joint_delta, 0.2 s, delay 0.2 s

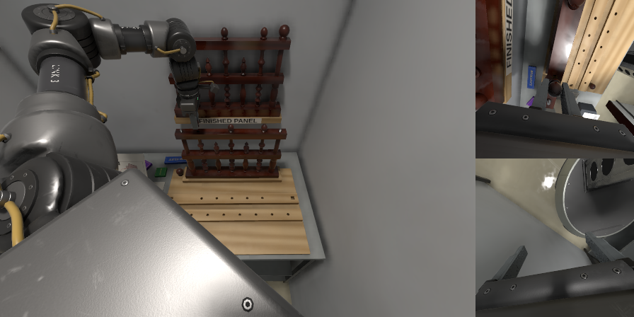R joints -33 28 -39 77 2 -34 46, 9 -298 622, 1 2 -100, 1 100 2, 110. L joints 117 67 -125 98 -78 9 68, 454 533 1137, 0 0 -100, -77 -64 0, 23. Torso joints 918. Base. Head 39 50. Camera 109 49 1610, 50 41 -77, 63 -78 0

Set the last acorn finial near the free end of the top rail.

L483499500499515493503477 B500500500 E500500
